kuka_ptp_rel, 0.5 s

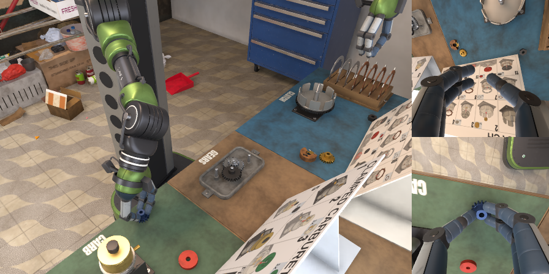R joints 36 -13 90 -37 -54 -115, 310 -454 26, 0 0 -100, -9 100 0, 11, tips 0 -15 146, 12 13 147, -12 13 147. L joints -7 24 86 -21 -94 -112, 636 156 263, 1 -29 -96, 45 86 -26, 18, tips 0 18 145, 12 -17 146, -12 -17 146. Torso joints 815. Base. Camera 686 -754 656, -40 64 -66, 85 53 -1

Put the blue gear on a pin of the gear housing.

R: PTP_REL {A1 0.06, A2 -0.06, A3 -0.07, A4 -0.03, A5 0.13, A6 0.04}
R: GRIP(0.0)
R: SET_thumb({thumb_x 0.0, thumb_y 8.0, thumb_z -5.0})
R: SET_index({index_x 0.0, index_y -5.6, index_z -3.4})
R: SET_middle({middle_x 0.0, middle_y -5.3, middle_z -3.4})
L: GRIP(18.0)
